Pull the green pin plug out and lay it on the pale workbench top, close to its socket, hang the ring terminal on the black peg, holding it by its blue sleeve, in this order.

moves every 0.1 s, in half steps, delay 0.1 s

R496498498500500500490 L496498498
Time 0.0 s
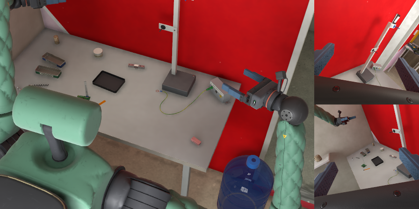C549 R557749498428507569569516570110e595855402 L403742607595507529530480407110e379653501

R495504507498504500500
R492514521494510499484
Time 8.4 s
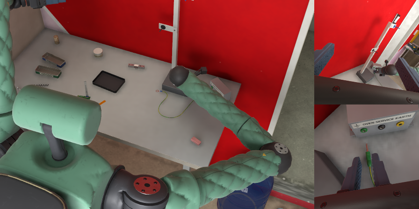C549 R544851579548580537561500420020e598814462 L403742607595507529530480407110e379653500

R484472504500466500500e515480485
R484474504500462500500e516476482
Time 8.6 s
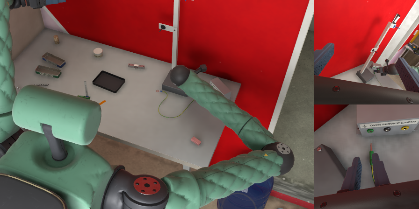C549 R542848579543580542570500428020e600811460 L403742607595507529530480407110e379653500

R484474506502460500500
R484476504502460500500
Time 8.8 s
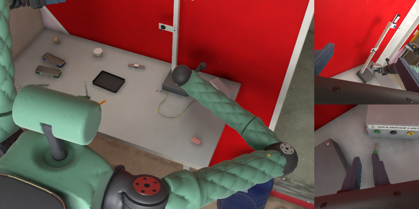C549 R541846580539580547577500436020e601810459 L403742607595507529530480407110e379653500

R482478504500460500500
R476480506500460500503
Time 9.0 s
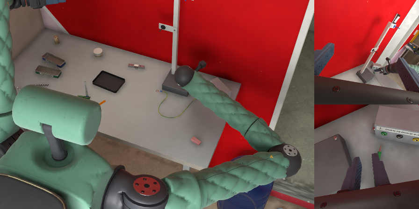C549 R540844580532579552585500448020e603808456 L403742607595507529530480407110e379653500

R475484506500460502500
R472488505500462502500
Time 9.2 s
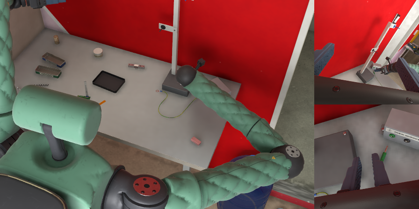C549 R537842581524579556592500461020e604807454 L403742607595507529530480407110e379653500

R470490505502460500500
R470492505502460500500
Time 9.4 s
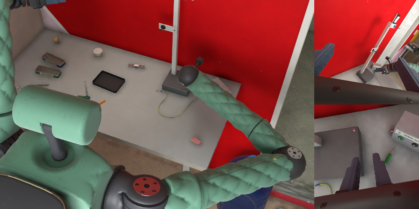C549 R534842582515580558597500474023e605806452 L403742607595507529530480407110e379653500

R470492505500462500500e504494496
R468492505500462502500e502490500
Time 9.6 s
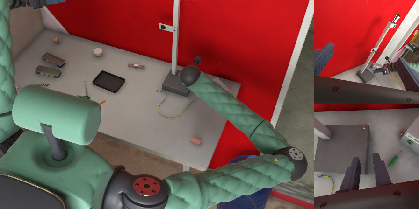C549 R531841582505579561600500492023e606805451 L403742607595507529530480407110e379653500

R468492505500460502500
R468494503500460500500
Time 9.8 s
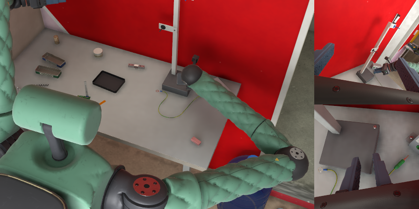C549 R528841583498579561600500502023e607804451 L403742607595507529530480407110e379653500

R468492503500460500500
R468492501502462500500
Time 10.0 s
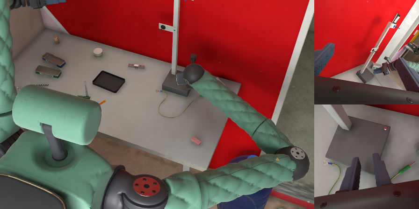C549 R525840583490579560599500517023e607803450 L403742607595507529530480407110e379653501

R470492501502462500500
R470494501500462500500
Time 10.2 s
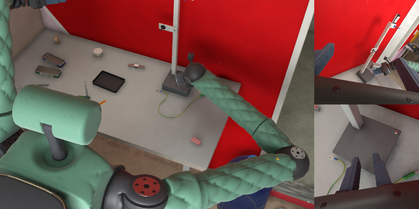C549 R522840584481579558595500530023e607802450 L403742607595507529530480407110e379653501

R468492503500460500500
R468494501500460502500e492494521
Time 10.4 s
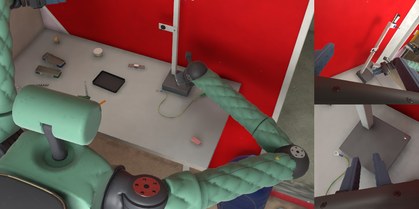C549 R518839584471579554588500547023e606802452 L403742607595507529530480407110e379653500

R470494501500460502500e492496521
R470492499500462500500e488506523
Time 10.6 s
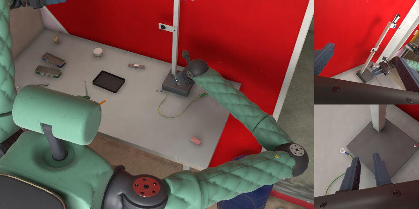C549 R516839584465579550582500557023e606801452 L403742607595507529530480407110e379653500

R472492499500462500500e485510528
R472496499500460500500
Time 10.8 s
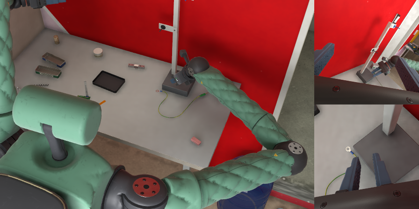C549 R513838584459579545574500567023e606801454 L403742607595507529530480407110e379653500

R476502498500460500500
R480506496500460500500
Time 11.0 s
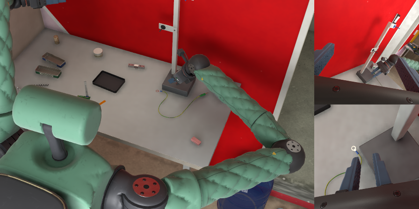C549 R510839584451579537560500580023e604802458 L403742607595507529530480407110e379653500

R485512495502462500500
R485516495502462500500
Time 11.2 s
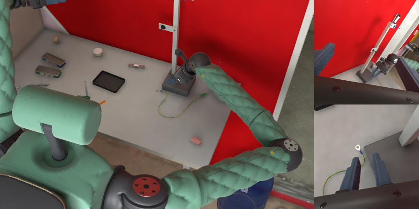C549 R508840584447579531551500586023e603803459 L403742607595507529530480407110e379653500

R489518495500464500500
R491516495500466500500
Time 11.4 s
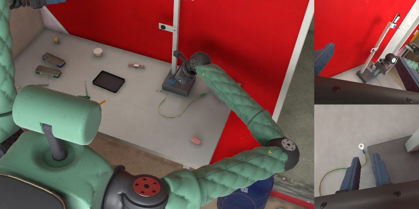C549 R507842584443579525539499592023e601805460 L403742607595507529530480407110e379653500

R491514495500472500500
R494510497500480500500
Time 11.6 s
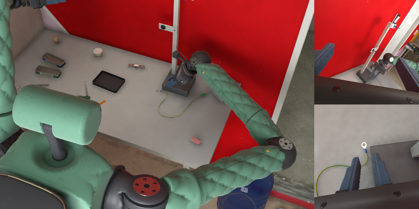C549 R506844583440579516526499597023e599807464 L403742607595507529530480407110e379653500

R498504496500490500500
R500498498500496500500
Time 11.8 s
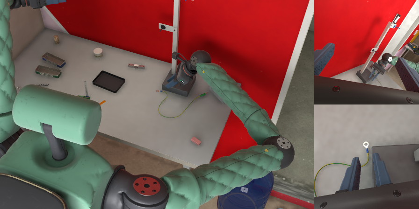C549 R506845583440579514521500598023e598808464 L403742608595507529530480407110e379653500

hold
R498496498
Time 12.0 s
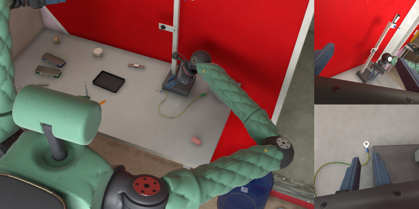C549 R506845583440579513521500598023e598808464 L403742607595507529530480407110e379653500

hold
R498498498
R498498498
R498498498
hold
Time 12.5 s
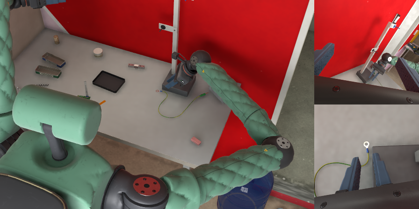C549 R506845583440579513521500598023e598808465 L403742607595507529530480407110e379653500

hold
R492500499499500490497
R482504500496500482493
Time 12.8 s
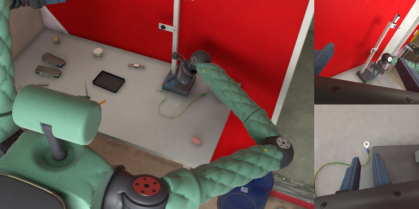C549 R506845583440579513521500598023e598808465 L403742607595507529530480407110e379653500

R472506501493500473500
R470510501493500467496
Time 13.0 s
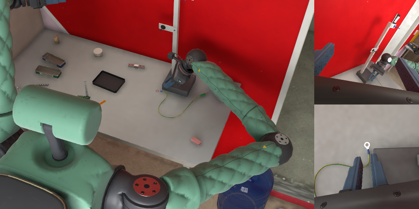C549 R503846583446584512521500598016e597806467 L403742607595507529530480407110e379653500

R468510501492500463500
R472510501492500463500
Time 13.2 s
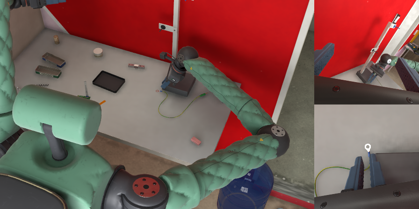C549 R500848584460591509521500598012e593800475 L403742608595507529530480407110e379653500

R474510501492500463500e458456566
R478516502492500463500
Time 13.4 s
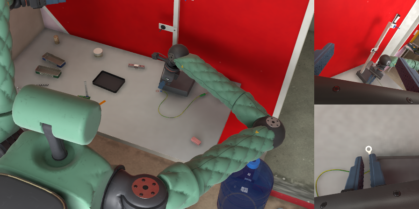C549 R497849584470595507521500598012e591798478 L403742608595507529530480407110e379653500

R486522503493500465500
R494528505493500467503
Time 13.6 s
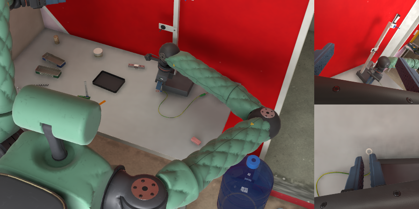C549 R495851584483598504521500598012e588793485 L402742607595507529530480407110e379653500

R502528504493500473500
R502524502496500482500
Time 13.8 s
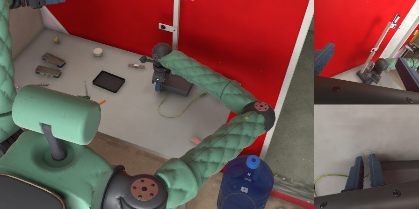C549 R495855585494600501521500598012e583791490 L402742608595507529530480407110e379653500

R504516500499500490496
R504510498
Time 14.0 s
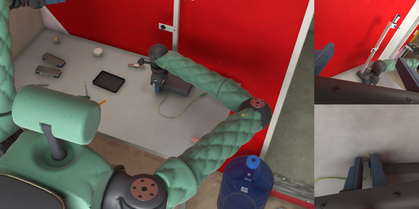C549 R495857586500600500521500598015e581790492 L402742608595507529530480407110e379653500

R504504498
hold
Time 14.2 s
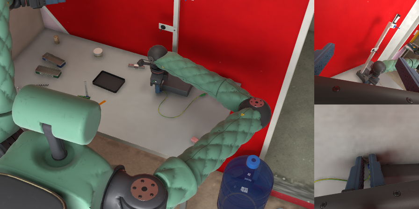C549 R495858585501600500521500598010e580790493 L402742608595507529530480407110e379653500

hold
R500498500500500500496
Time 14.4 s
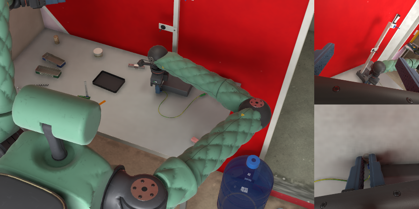C549 R495859585501600500521500598010e580790493 L402742607595507529530480407110e379653500

hold
R500498498500500502497
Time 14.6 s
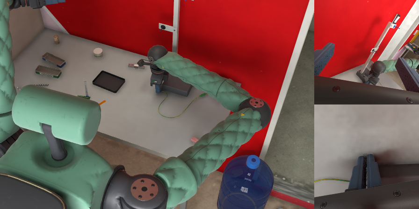C549 R495859586501600500521500598004e580790493 L402742608595507529530480407110e379653500

hold
R496498496500502500500
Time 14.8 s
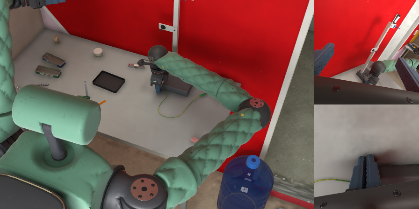C549 R495859586500600500521500598002e580790493 L402742608595507529530480407110e379653500

R487498495500506500504
R477498494500512500500
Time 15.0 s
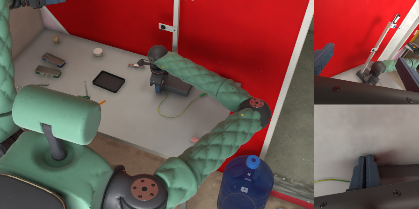C549 R495859586500600500522500598002e580790493 L402742608595507529530480407110e379653500

R481498494
hold
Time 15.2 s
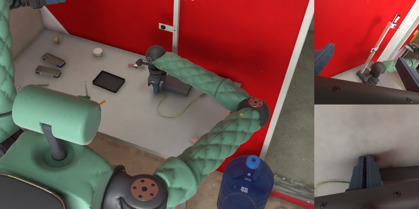C549 R492858585500600500526500596003e579791494 L402742608595507529530480407110e379653500

R500498498500500500497
R498496496500502500500
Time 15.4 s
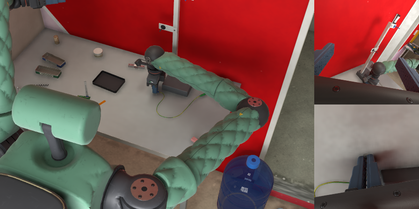C549 R492859585500600500527500596004e579791494 L402742608595507529530480407110e379653500

R489496495500506500500
R482496496502510500500
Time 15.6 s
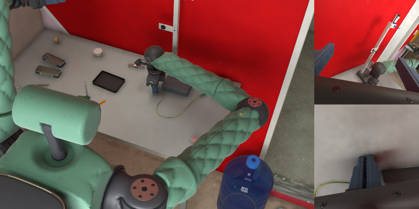C549 R491858585500600500528500596003e578791495 L402742608595507529530480407110e379653500

R477496494502512500500
R479496494500510500512
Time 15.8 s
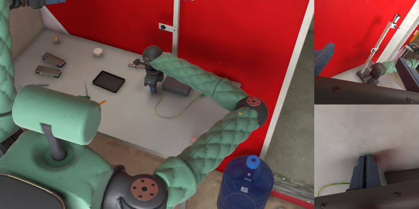C549 R489858585500600500531500595002e578791495 L402742608595507529530480407110e379653500

R487496495500506502500
hold
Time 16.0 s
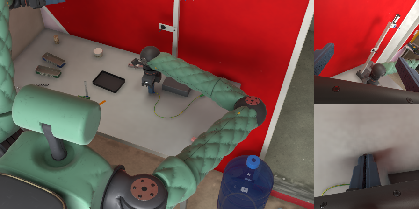C549 R487858584500600500535500594006e577791496 L402742608595507529530480407110e379653500

hold
R502496496500500502500
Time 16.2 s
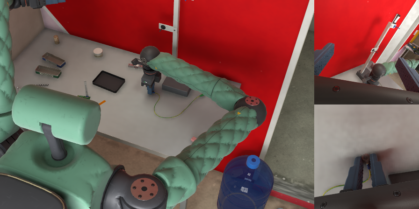C549 R487858584500600500535500594014e577791496 L402742608595507529530480407110e379653500

R504488496503500508500
R506480495508500517500
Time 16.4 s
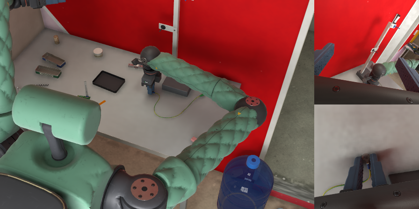C549 R487858584499600500535500594014e577791496 L402742608595507529530480407110e379653500

R512474495511500527503
R515474492511500531505
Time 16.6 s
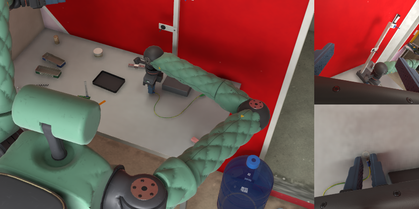C549 R488856584491600504535500594014e580792493 L402742608595507529530480407110e379653500

R517474490511500533500
R519476490513500533500
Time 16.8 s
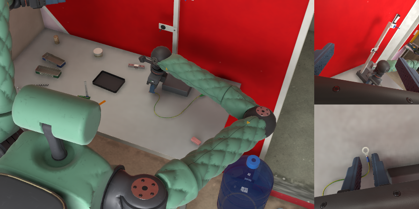C549 R490853583477597508535500594019e587797485 L402742607595507529530480407110e379653500

R521476490513500533500
R521474490513500535504
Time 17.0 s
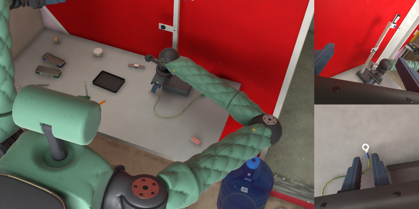C549 R491851582469594512535500594019e589798481 L402742607595507529530480407110e379653500

R521474492513500535500
R521476490511500531500
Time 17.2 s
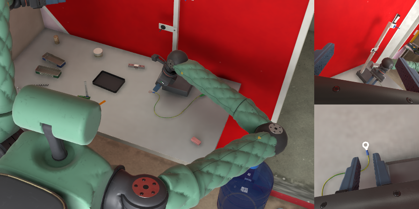C549 R494848581455587517535500594023e595804471 L403742607595507529530480407110e379653500

R517478490511500527500
R512482495508500519500
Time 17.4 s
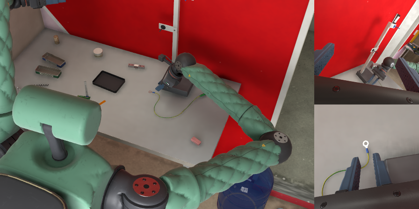C549 R496846581448583520535500594023e597806468 L403742607595507529530480407110e379653500

R508492497503500510500
hold
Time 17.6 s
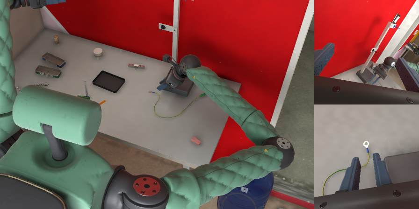C549 R497845580443579522535500594023e599808464 L403742607595507529530480407110e379653500

R498498498
hold
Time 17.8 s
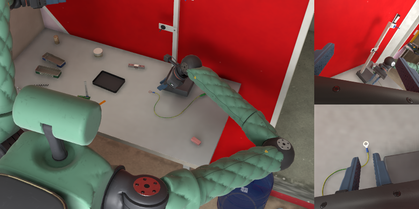C549 R497845580442579522535500594023e599809464 L403742607595507529530480407110e379653500

R496500498500500500495
R486512501
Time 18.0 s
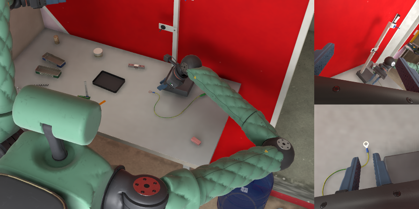C549 R497845580443579522535500594023e599809464 L403742608595507529530480407110e379653500

R476526506500498500493
R467538511
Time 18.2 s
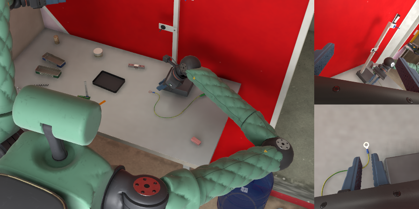C549 R496847581442579521535500594015e598809464 L403742607595507529530480407110e379653500

R465540511500498500500
R471536507500498500500e478520524
